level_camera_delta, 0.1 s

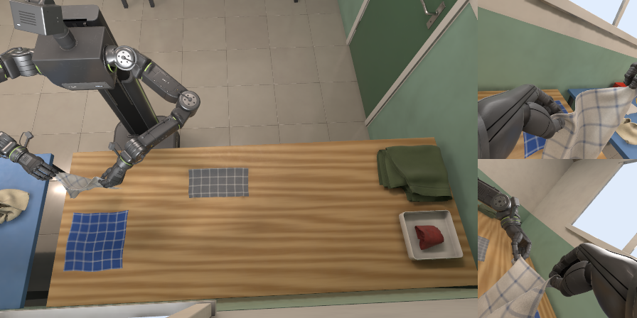R -705 1099 398, 51 82 -27, 68 -57 -46, 0, tips 12 39 102, 18 45 105, 4 46 104, -11 42 102, -23 44 91. L -553 1170 396, -82 57 2, 4 1 100, 0, tips 13 -38 102, 17 -49 105, 3 -47 104, -10 -44 102, -23 -46 92. Base. Camera 2217, 0 92 38, 100 0 0

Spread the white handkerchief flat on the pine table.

R507511500500498500500t502508497i499494498m500497499r500500500l500500500 L528485503496500479500t501493498i500507498m500502499r500500500l500500500 B500500500
